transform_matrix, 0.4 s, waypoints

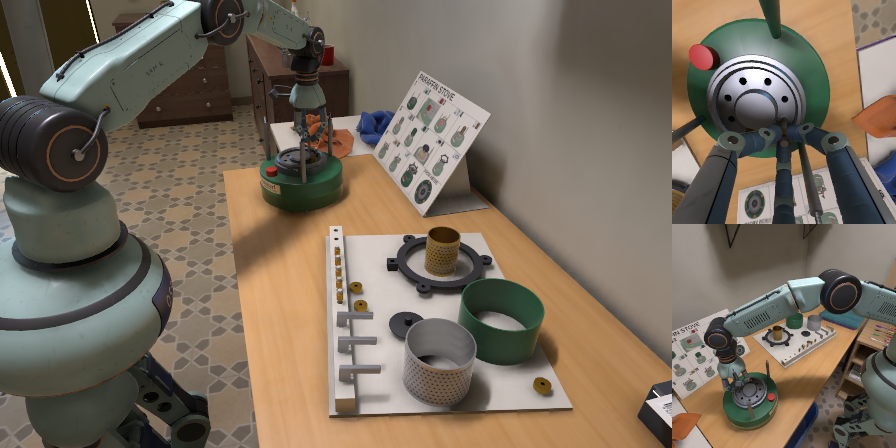R 471 489 154, -1 1 -100, 77 63 0, 7, tips 0 -11 145, 10 6 145, -10 6 145. Base. Camera 228 -729 644, 21 82 -53, 97 -26 -1
matrix: -0.634 0.773 -0.008 0.471 0.773 0.634 0.012 0.489 0.015 0.002 -1.000 0.154; gripper: 0.007; thumb: 0.000 -0.011 0.145; index: 0.010 0.006 0.145; middle: -0.010 0.006 0.145
base: 0.000 0.000 0.000

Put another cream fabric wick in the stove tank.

matrix: -0.634 0.773 0.005 0.470 0.773 0.634 0.003 0.489 -0.001 0.006 -1.000 0.137; gripper: 0.000; thumb: 0.000 0.006 0.136; index: -0.009 -0.005 0.132; middle: 0.010 -0.006 0.131
